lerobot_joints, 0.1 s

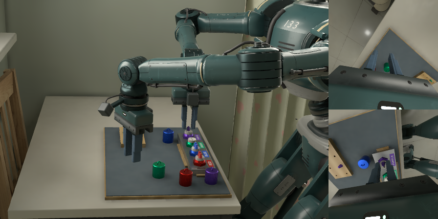R joints 84 35 -101 121 -102 80 -3, 345 -100 71, -1 0 -100, -100 1 1, 17. L joints 94 36 -105 80 -84 78 -113, 541 210 116, 0 0 -100, 41 -91 0, 31. Torso joints 353. Base. Camera 625 1305 622, -13 -93 -33, -99 12 5
{"right_j1.pos": 83.9, "right_j2.pos": 35.3, "right_j3.pos": -101.4, "right_j4.pos": 120.9, "right_j5.pos": -101.7, "right_j6.pos": 80.0, "right_j7.pos": -2.6, "right_grip.pos": 16, "left_j1.pos": 94.2, "left_j2.pos": 36.0, "left_j3.pos": -104.9, "left_j4.pos": 79.9, "left_j5.pos": -84.4, "left_j6.pos": 78.5, "left_j7.pos": -112.8, "left_grip.pos": 28, "t1.pos": 352.9, "forward.pos": 0.0, "left.pos": 0.0, "turn_left.pos": 0.0}

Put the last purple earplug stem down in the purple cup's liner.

{"right_j1.pos": 85.8, "right_j2.pos": 35.6, "right_j3.pos": -99.6, "right_j4.pos": 121.8, "right_j5.pos": -98.9, "right_j6.pos": 81.8, "right_j7.pos": -2.5, "right_grip.pos": 16, "left_j1.pos": 94.2, "left_j2.pos": 36.0, "left_j3.pos": -104.9, "left_j4.pos": 79.9, "left_j5.pos": -84.4, "left_j6.pos": 78.5, "left_j7.pos": -112.8, "left_grip.pos": 28, "t1.pos": 352.9, "forward.pos": 0.0, "left.pos": 0.0, "turn_left.pos": 0.0}
